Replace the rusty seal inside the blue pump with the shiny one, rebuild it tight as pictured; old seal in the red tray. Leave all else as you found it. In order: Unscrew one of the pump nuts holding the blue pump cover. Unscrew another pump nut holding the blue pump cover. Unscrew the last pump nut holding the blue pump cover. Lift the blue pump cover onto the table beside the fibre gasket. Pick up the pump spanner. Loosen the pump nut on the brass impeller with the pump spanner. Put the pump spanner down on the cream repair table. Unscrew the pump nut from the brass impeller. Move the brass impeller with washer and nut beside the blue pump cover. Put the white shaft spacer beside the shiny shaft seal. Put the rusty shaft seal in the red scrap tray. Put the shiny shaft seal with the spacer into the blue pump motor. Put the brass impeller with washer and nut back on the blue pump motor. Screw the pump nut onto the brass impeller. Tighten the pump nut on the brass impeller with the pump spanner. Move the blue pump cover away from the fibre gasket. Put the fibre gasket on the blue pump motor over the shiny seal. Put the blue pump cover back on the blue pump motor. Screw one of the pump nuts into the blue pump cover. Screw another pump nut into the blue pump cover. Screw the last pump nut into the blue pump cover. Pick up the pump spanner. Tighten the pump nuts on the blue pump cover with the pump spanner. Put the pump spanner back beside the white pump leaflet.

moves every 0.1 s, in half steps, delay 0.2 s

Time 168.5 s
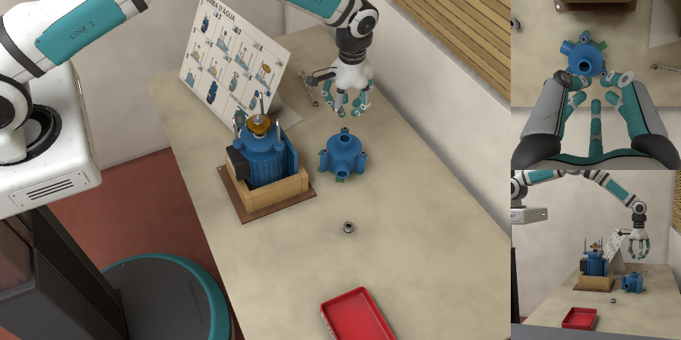C552 R538697455500600500554500584033t500475647i523492646m515520646r486520647l476492647e459580418

B523547500
B519539500
R498496493502500500500 B514527500
B507514501
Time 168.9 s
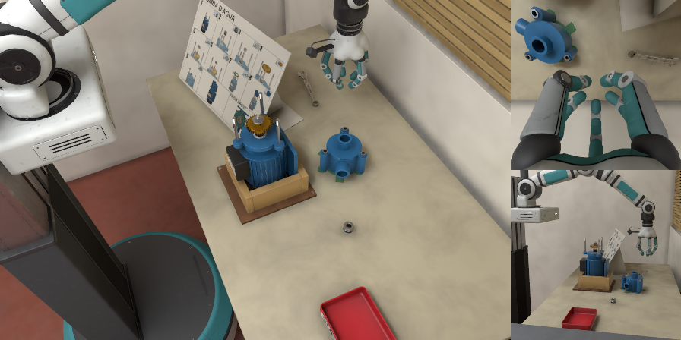C552 R540697480500600499553500585033t500475647i524492646m515520646r486520647l476492647e461579442

hold
R498496493
hold
hold
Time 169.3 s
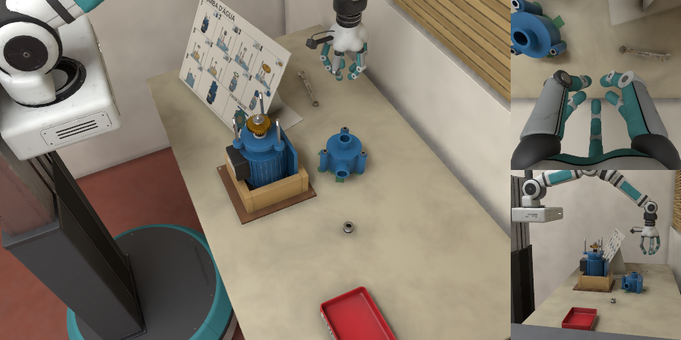C552 R541697485500600500553500585033t500475647i524492646m515520646r486520647l476492647e462579450

hold
hold
hold
hold
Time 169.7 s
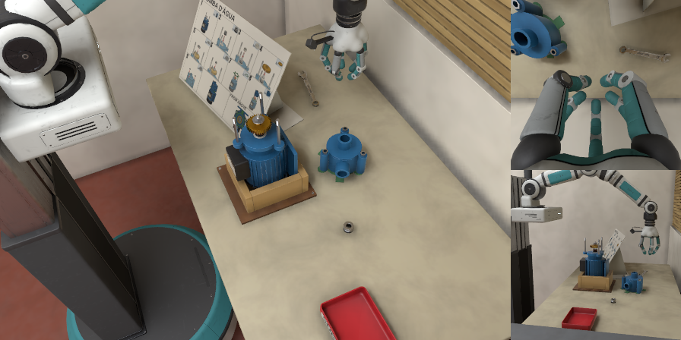C552 R541697486500600500553500585033t500475647i524492646m515520646r486520647l476492647e462579450

R499504498e502512500
R499520498e502526500
R499536498e502542500
R499546498e502550500
R499548498e502552500
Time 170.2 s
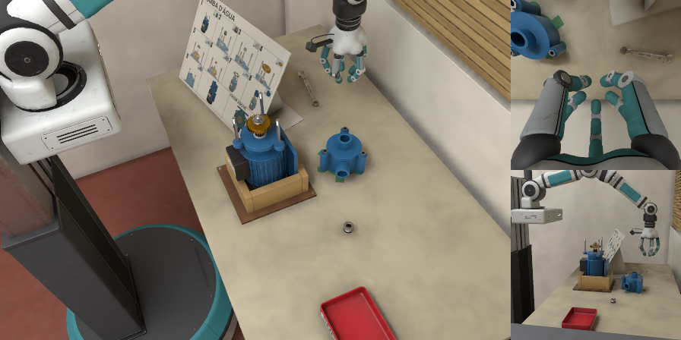C552 R540701486500600500553500585033t500475647i524492646m515520646r486520647l476492647e462581450

R499544498e502550500
R499532498e500542500
R499516498
hold
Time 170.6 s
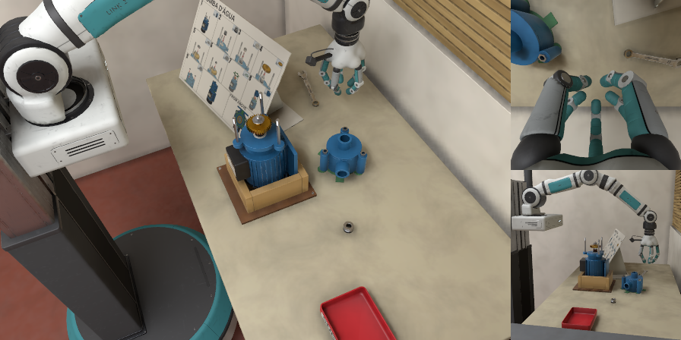C552 R540711486500600500553500585033t500475647i524492646m515520646r486520647l476492647e462592450

hold
R499500498
hold
hold
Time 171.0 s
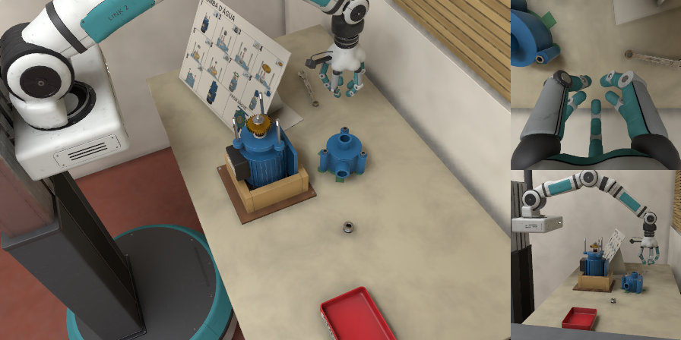C552 R540712486500600500553500585033t500475647i524492646m515520646r486520647l476492647e462594450

R490506508500508500500
R476518521500518500500
R460534537500532500500
R446544551500542500500
R446544551500542500500
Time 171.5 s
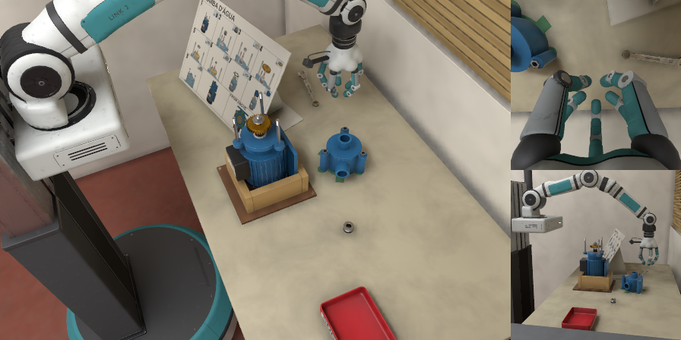C552 R538714488500600500559500581033t500475647i524492646m515520646r486520647l476492647e461594452

R454538544500536500500
R466528531502528500500
R477518519502518500500
R487508511500510500500
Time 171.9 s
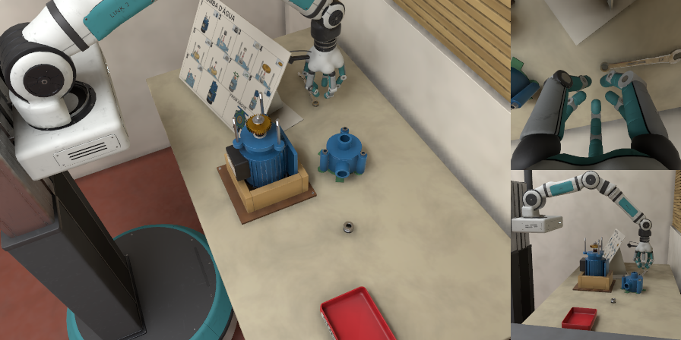C552 R528724498500600500580500561033t500475647i524492646m515520646r486520647l476492647e459597459

R490504506500506500500
hold
hold
hold
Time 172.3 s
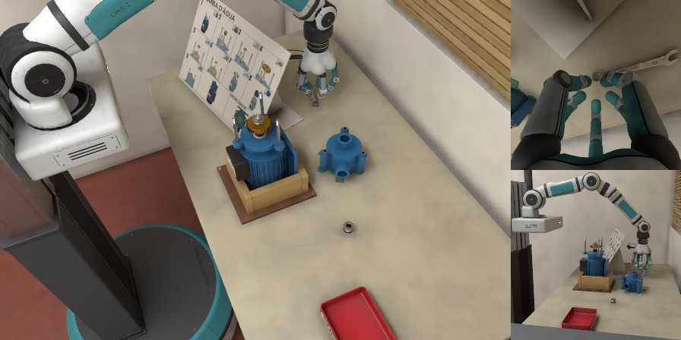C552 R524727502500600500585500552033t500475647i524492646m515520646r486520647l476492647e458598461

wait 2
R500518498500502500500
R500538498
R499550498500502500500
R500544500
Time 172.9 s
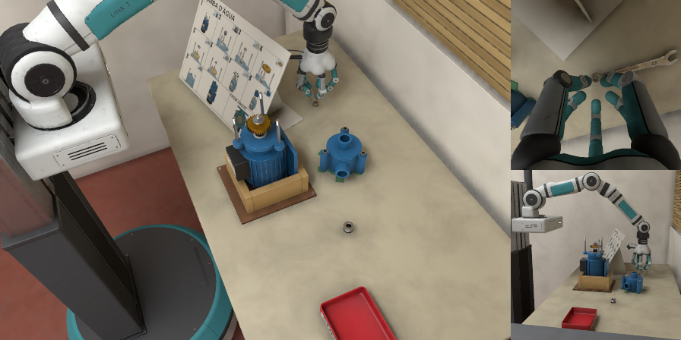C552 R524728502500600500586500552033t500475647i524492646m515520646r486520647l476492647e458599461

R499532498
R499520498
R499512498
R499508498
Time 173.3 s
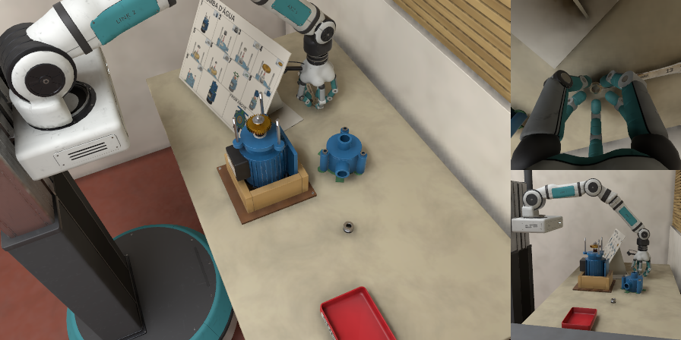C552 R524738502500600500586501551033t500475647i524492646m515520646r486520647l476492647e460607462

hold
hold
Rm500501500r499500500
Rt500499500
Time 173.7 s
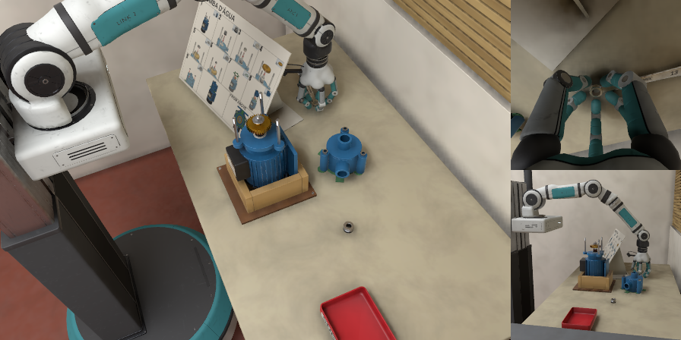C552 R525739502500600500586500551033t500475647i524492646m515520646r486520646l476492646e460608462

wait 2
R499498498m500501501r499501501
R499496498
Rl499501500
R499498498
Rt500501500i499501500m499498500r501499500l501501500
Rt500505500i496502500m497495500r503496500l505501500
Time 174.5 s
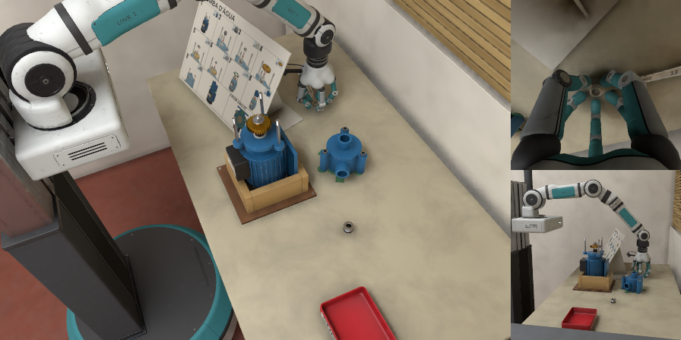C552 R525739502500600500586500551034t500475646i524492646m514520647r485520647l476493646e460608462

hold
Rt500505500i496501500m497495500r504496500l505501500
Rt500505500i495501500m499499500r504495500l505501500
Rt500505500i501500500l505502500
Rt500505500i501500500r503495499l505502500
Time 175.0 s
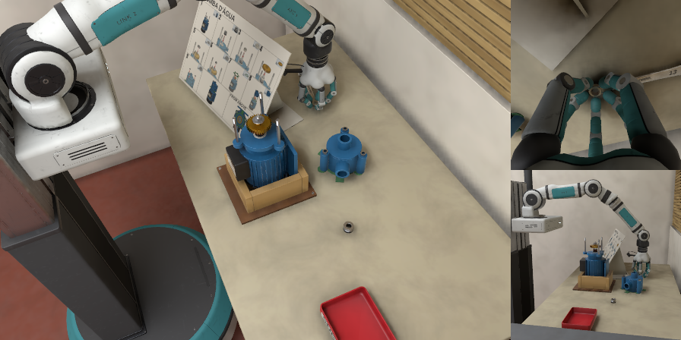C552 R525739502500600500586500551024t500480646i520493647m512516647r488516647l481494647e460608462

Rt500499500r504495500l500500499
Rt500504498i494502498m496494497r504494497l506502497
Rt500513492i482506490m489484489r510485489l518505489
Rt500521487i473509482m484477481r516478480l527509481
Rt500523485i475510482m486478482r517475477l529509479
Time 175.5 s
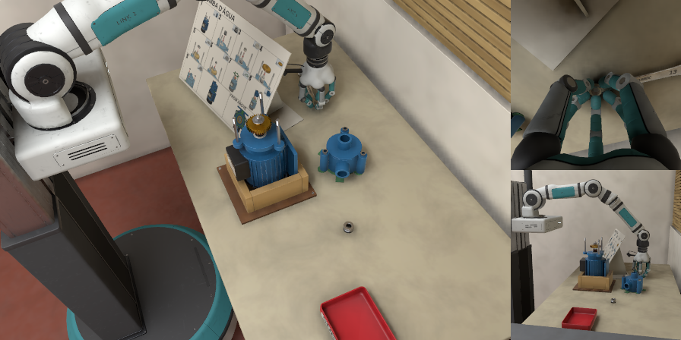C552 R525739502500600500586500551019t500482647i520493647m511516647r491512648l483495647e460608462

Rt500522486i476511483m488478483r515476478l527506481
Ri477513483r514475479l525501484
Rt500515492i482513487m489481487r510478483l521499488
Rt500513492i479512484m487481485r511481484l522504485
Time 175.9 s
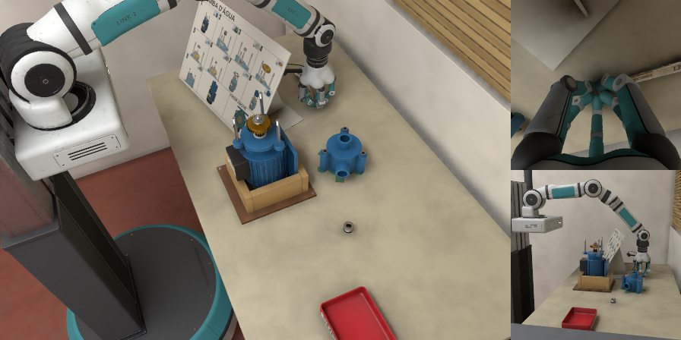C552 R525739502500600500586500551011t500487644i514491645m507513644r495512645l487499644e460608462

Rt500514491i478512483m487480484r512480483l523505483
Ri477512482m486480482
Rt500515489i476513481m486479481r513479481l524506481
R497500497
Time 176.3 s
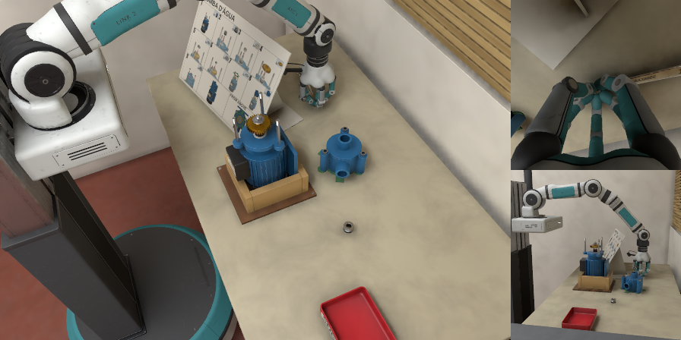C552 R525739502500600500586500551007t500489644i514491645m508512644r495509644l489498644e460608462

R497482497
R498462500
R500454500
R499462498
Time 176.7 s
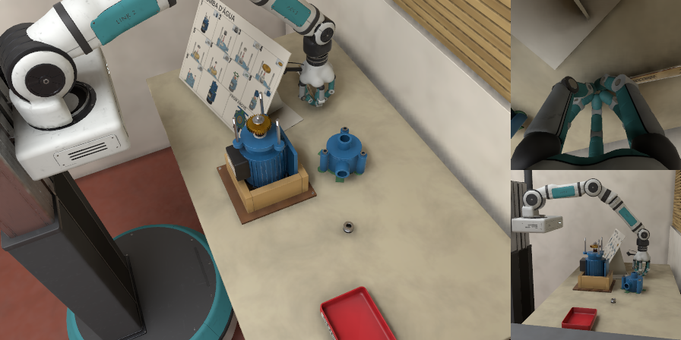C552 R524737502500600500586500551007t500489643i513491645m508512644r495509644l489498644e460607462

R499474498
R499484498
R500492498
R500494498
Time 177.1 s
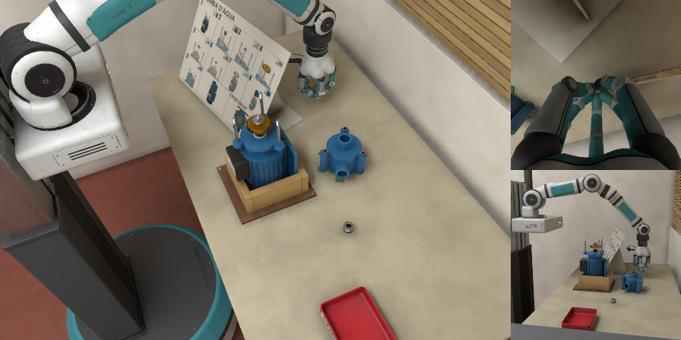C552 R524730502500600500586500551008t500489643i513491645m508512644r495509644l489498644e458601461

hold
hold
hold
R513484481
R528470460
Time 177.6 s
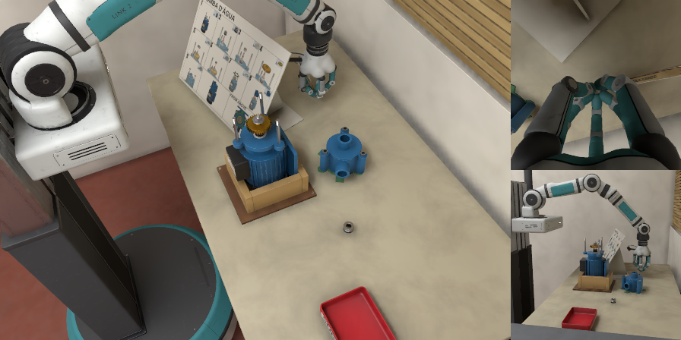C552 R524729502500600500586500551008t500489644i513491645m508512644r495509644l489498644e458600461

R541458442
R547452433502498500500
R552448430
R551448428
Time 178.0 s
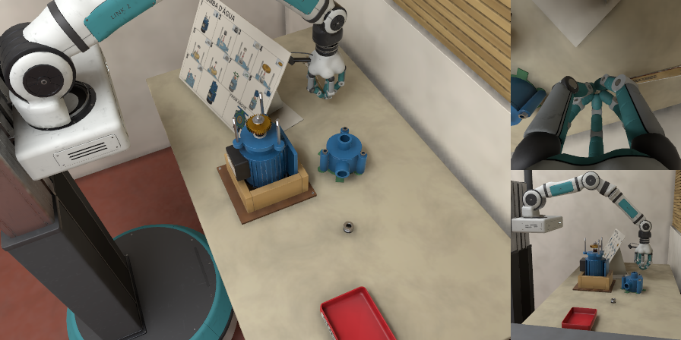C552 R531723493500600500586500551008t500488644i513491645m508512644r495509644l489498644e460597457

R549446428498496500500
R544444429499492498500
R535442426499484498500
R525438424499474498500
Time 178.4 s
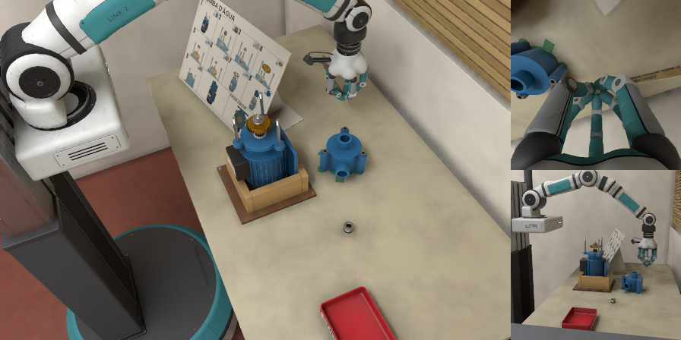C552 R542712478500600500585500553008t500488644i513491645m508512644r495509644l489498644e463593448

R512434425497464497500
R500432426497456497500
R491430426495450497500
R485430426493446496500
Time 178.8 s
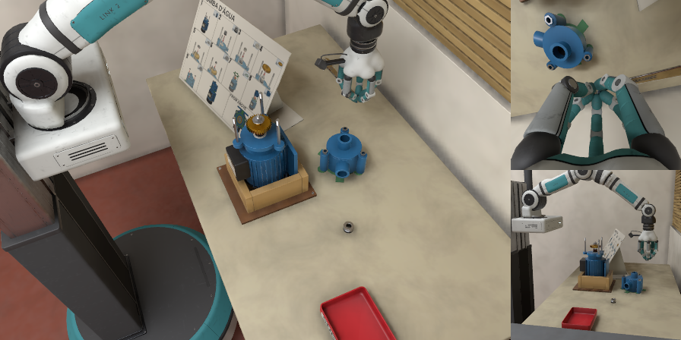C552 R547699463503600499571499571008t500488644i513491645m508512644r495509644l489498644e462585439

R483430428493444496500
R482430430493442496500
R480430429492442498500
R476432432490442500500
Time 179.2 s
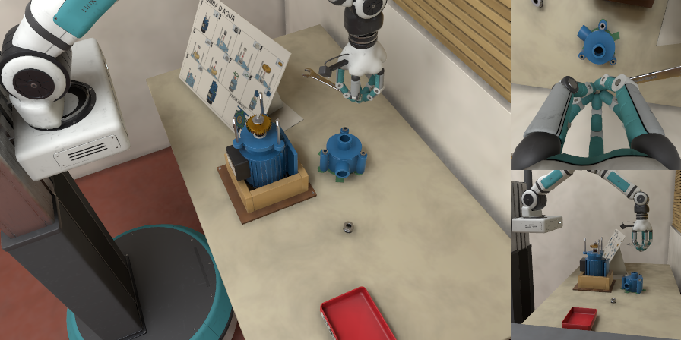C552 R545684447507600496537501593008t500488644i513491645m508512644r495509644l489498644e455571432

R464440446490442500500
R453452466490442500500
R440468491490448500500
R433484512490458500500
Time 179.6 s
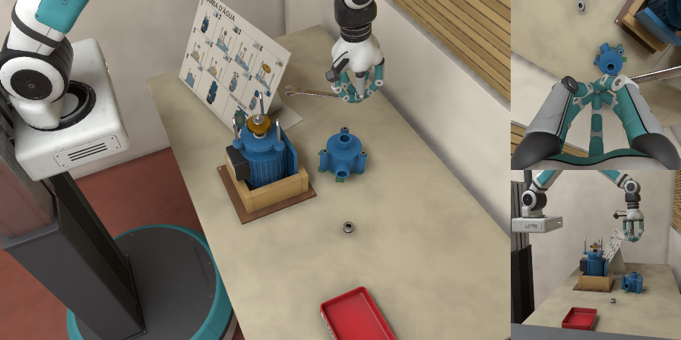C552 R539671434511599493494507600008t500488644i513491645m508512644r496509644l489498644e445559425

R443496521494472501500
R463500518498484501500
R479502511500492502500
R486500505
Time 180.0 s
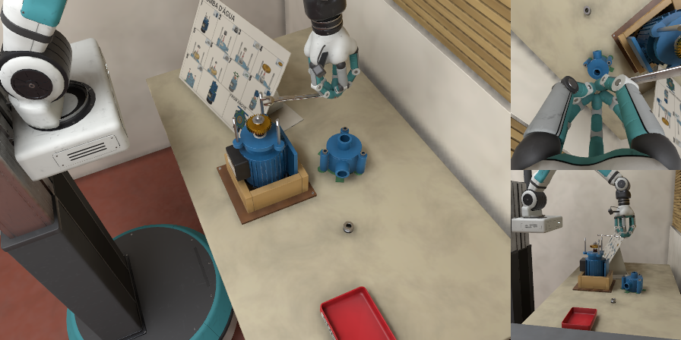C552 R527668436514599491467513594008t500488644i513491645m508512644r496509644l489498644e435551426

R493498502
R498498500500500500500
R499498498
hold
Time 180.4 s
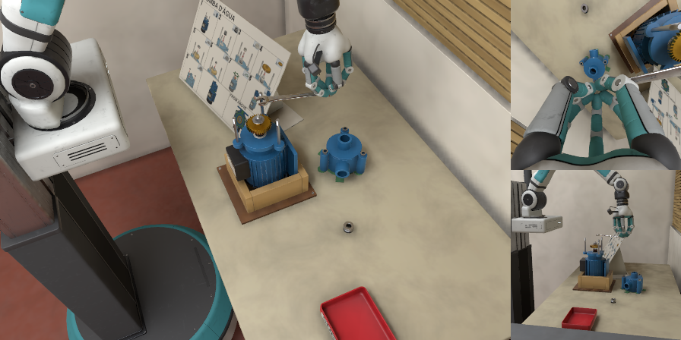C552 R525668438514599491465513593008t500488644i513491645m508512644r496509644l489498644e433549426

hold
R491512496495498497500
R485526492489496493500
R487528495489498493500
R492520498491500496500
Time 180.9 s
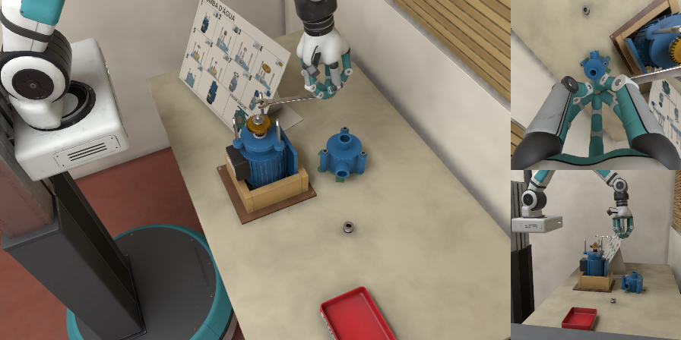C552 R524670437516598489464516592008t500488644i513491645m508512644r496509644l489498644e433549426

R496512499492500498500
R496508499
R496504499498500500500
hold
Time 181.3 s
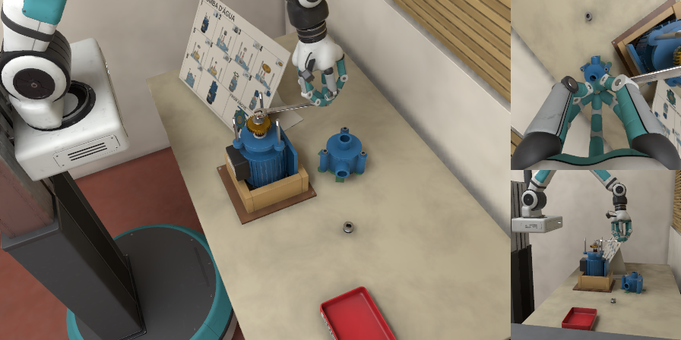C552 R523675437519597483464523590008t500488644i513491645m508512644r495509644l489498644e433550428

R499498498
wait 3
R498500500
R498504500
R498506500
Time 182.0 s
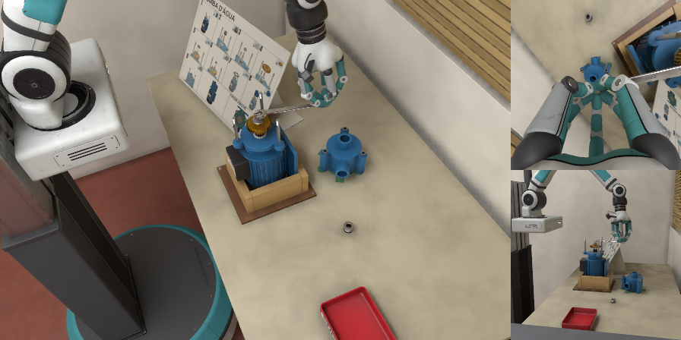C552 R523675437519597482464524590008t500488644i513491645m508512644r495509644l489498644e434550428

R498504500
R498502500
hold
hold
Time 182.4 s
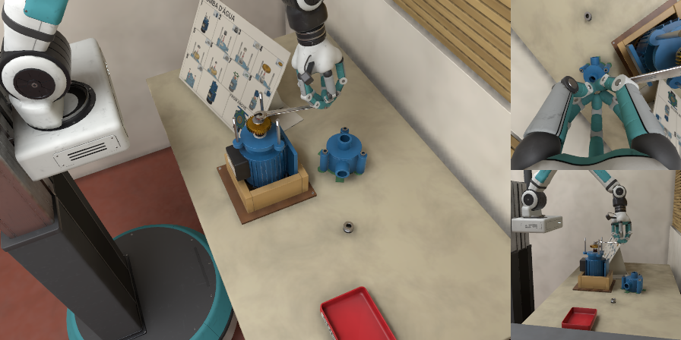C552 R522677437519597482464524590008t500488644i513491645m508512644r495509644l489498644e434551429

R499498496
hold
R499498494
R499498494
R499498494
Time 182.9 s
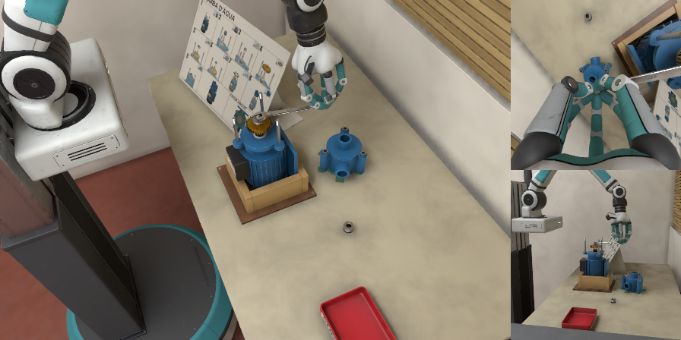C552 R522677437519597482464524590008t500488644i513491645m508512644r495509644l489498644e434551429

R501500494502500500500
R501500494504500501500
R499502496508500502500
R499502498509500504500
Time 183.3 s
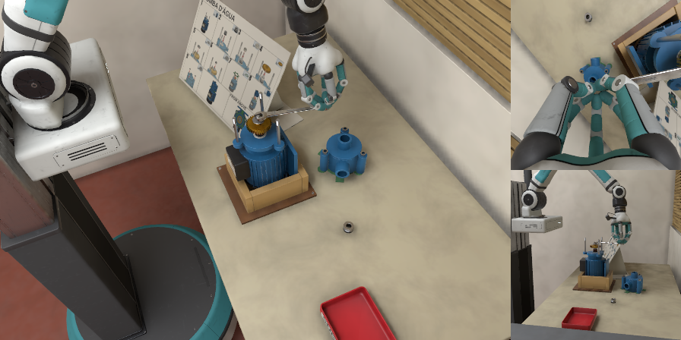C552 R523677436519597483464523591008t500488644i513491645m507512644r495509644l489498644e435551428

R498502500509500504500
R498504501508498502500
R498504500506498501500
R496504499505500503500
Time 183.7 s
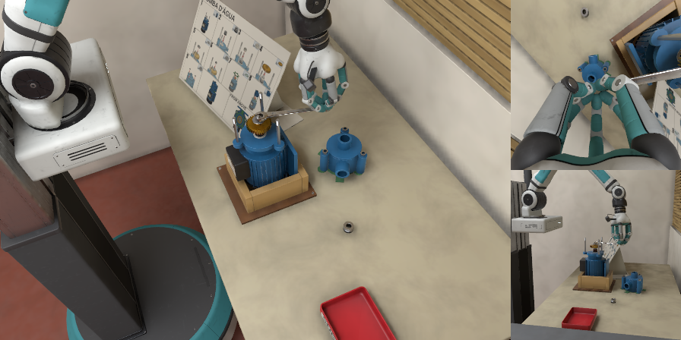C552 R523678436517598488464517592008t500488644i513491644m507512644r495509644l489498644e436551427

hold
hold
hold
R498498501500496498500
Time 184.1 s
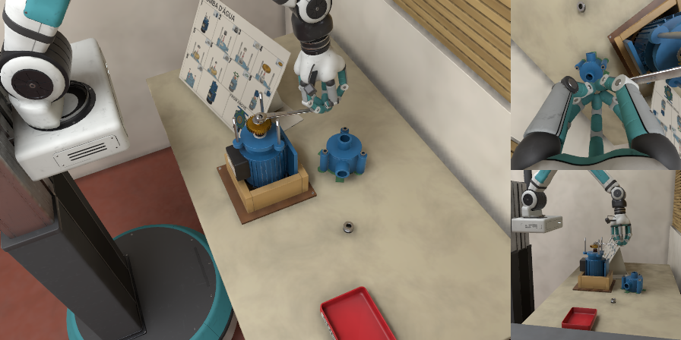C552 R523679436515599492463513592008t500488644i513491645m508512644r495509644l489498644e436552426

R496498507500492498500
R495498511500488498500
R495498513500488500500
R494498515500486500500
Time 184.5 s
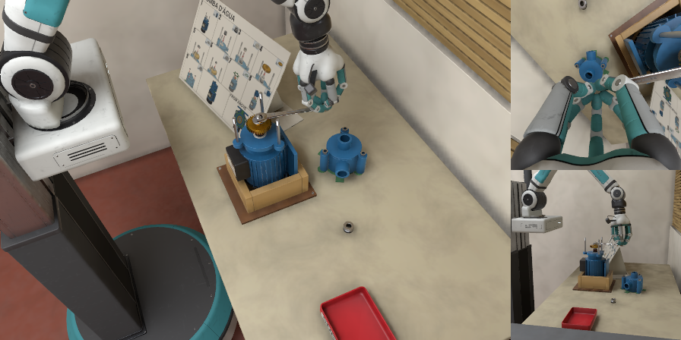C552 R522679437516598493460513591008t500488644i513491645m507512644r495509644l489498644e436551426

R493498519500484500500
R492498523500484500500
R489498526500482500500
R489496528500478500500
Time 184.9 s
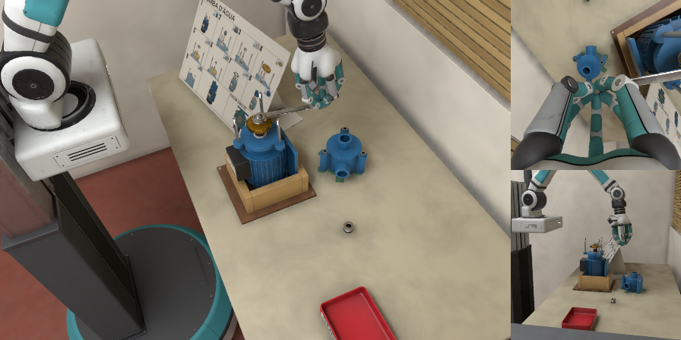C552 R522679441517598494450514586008t500488644i513491644m507512644r495509644l488497644e435551427

R487498530500478500500
R484498531502476500500
R482498533501474502500
R480498532500474502500
